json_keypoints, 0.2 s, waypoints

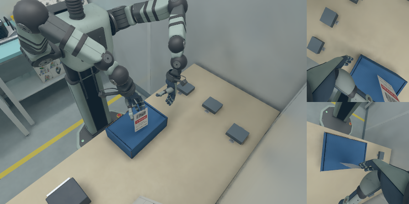R 490 -54 1044, 59 -21 -78, -47 70 -54, 81, tips 13 -16 100, 18 94 102, 4 96 102, -11 96 99. L 492 100 1001, -9 -82 -57, -7 -56 82, 81, tips 13 31 89, 18 -110 90, 3 -111 91, -10 -111 88. Base. Camera 890 -357 1710, -46 46 -76, 69 72 2
{"right": {"points": [419.1, -29.8, 1137.8, 513.5, -89.5, 1071.1, 466.0, -19.3, 1016.9], "thumb": [12.7, -16.4, 99.9], "index": [17.6, 94.1, 102.1], "middle": [3.8, 96.1, 101.9], "ring": [-10.7, 95.9, 98.7]}, "left": {"points": [502.9, 198.7, 1068.8, 488.8, 72.1, 1042.3, 495.7, 128.7, 959.4], "thumb": [13.1, 31.4, 88.9], "index": [17.7, -110.0, 90.0], "middle": [3.4, -110.9, 90.7], "ring": [-10.2, -110.6, 87.9]}, "base": [0.0, 0.0, 0.000]}

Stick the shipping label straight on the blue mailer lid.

{"right": {"points": [423.8, -31.6, 1136.5, 523.2, -80.7, 1068.7, 469.3, -14.7, 1015.9], "thumb": [12.5, -17.1, 99.6], "index": [17.9, 96.2, 100.2], "middle": [3.8, 95.1, 102.7], "ring": [-10.7, 96.0, 98.6]}, "left": {"points": [525.8, 183.6, 1066.9, 512.8, 56.9, 1040.5, 519.1, 113.5, 957.6], "thumb": [13.1, 31.6, 88.8], "index": [17.8, -110.0, 90.1], "middle": [2.9, -111.2, 90.9], "ring": [-10.1, -110.7, 87.9]}}
